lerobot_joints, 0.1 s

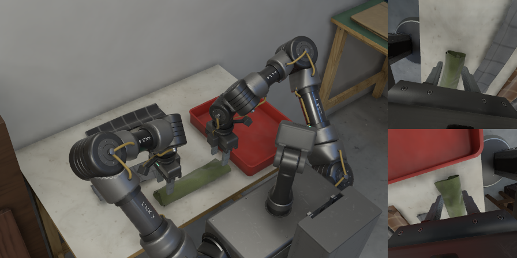R joints 133 16 -95 123 -71 38 116, 372 -86 82, 0 0 -100, -100 6 0, 46. L joints 142 20 -109 126 -59 39 105, 381 124 82, 0 0 -100, 100 -6 0, 46. Torso joints 455. Base. Camera -389 659 1212, 56 -46 -69, -61 -79 3
{"right_j1.pos": 133.0, "right_j2.pos": 16.0, "right_j3.pos": -95.1, "right_j4.pos": 123.4, "right_j5.pos": -70.6, "right_j6.pos": 37.8, "right_j7.pos": 115.9, "right_grip.pos": 42, "left_j1.pos": 142.2, "left_j2.pos": 19.6, "left_j3.pos": -109.5, "left_j4.pos": 125.8, "left_j5.pos": -59.3, "left_j6.pos": 38.9, "left_j7.pos": 104.8, "left_grip.pos": 42, "t1.pos": 454.9, "forward.pos": 0.0, "left.pos": 0.0, "turn_left.pos": 0.0}

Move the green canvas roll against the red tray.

{"right_j1.pos": 131.9, "right_j2.pos": 13.3, "right_j3.pos": -94.8, "right_j4.pos": 122.3, "right_j5.pos": -70.1, "right_j6.pos": 36.6, "right_j7.pos": 118.5, "right_grip.pos": 42, "left_j1.pos": 141.0, "left_j2.pos": 17.9, "left_j3.pos": -109.2, "left_j4.pos": 124.9, "left_j5.pos": -58.9, "left_j6.pos": 37.9, "left_j7.pos": 104.8, "left_grip.pos": 42, "t1.pos": 454.9, "forward.pos": -0.2, "left.pos": 0.0, "turn_left.pos": 0.0}
